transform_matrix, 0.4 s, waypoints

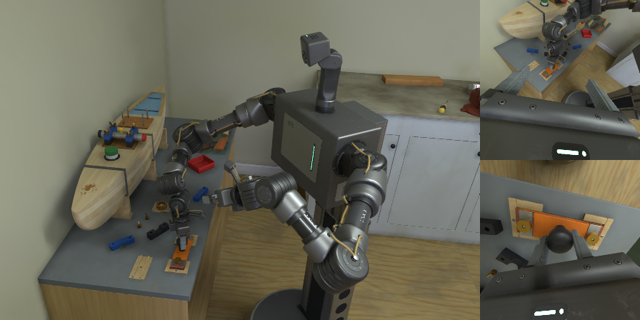R 486 -225 61, 0 0 -100, 17 99 0, 44. L 457 85 488, 0 -82 -57, -100 1 -3, 110. Base. Camera 938 1053 1273, -41 -75 -52, -89 46 4
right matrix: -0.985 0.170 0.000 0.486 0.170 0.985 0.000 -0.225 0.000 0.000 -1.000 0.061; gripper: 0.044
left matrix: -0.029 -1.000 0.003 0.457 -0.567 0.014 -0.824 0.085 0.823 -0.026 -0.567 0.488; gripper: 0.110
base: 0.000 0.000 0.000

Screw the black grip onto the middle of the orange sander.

right matrix: -0.985 0.170 0.001 0.486 0.170 0.985 -0.001 -0.225 -0.001 -0.001 -1.000 0.063; gripper: 0.054
left matrix: -0.028 -1.000 0.004 0.456 -0.567 0.013 -0.824 0.085 0.823 -0.025 -0.567 0.488
